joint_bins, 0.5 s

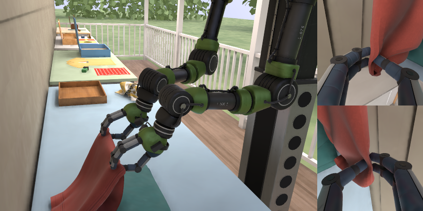R joints -35 13 80 -12 -77 36, 623 51 192, 87 0 -50, 50 0 87, 2, tips 0 -12 142, 12 7 146, -12 7 147. L joints 5 0 97 2 -76 -4, 622 252 192, 87 0 -50, -50 0 -87, 1, tips 0 13 142, 12 -5 146, -12 -6 147. Torso joints 797. Base. Camera 729 900 598, -30 -89 -34, -95 31 4

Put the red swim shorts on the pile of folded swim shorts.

120 115 128 125 139 139 0 128 128 128 128 128 128 128 128 128 129 112 128 129 144 126 1 128 128 128 128 128 128 128 128 128 128 128 128 128
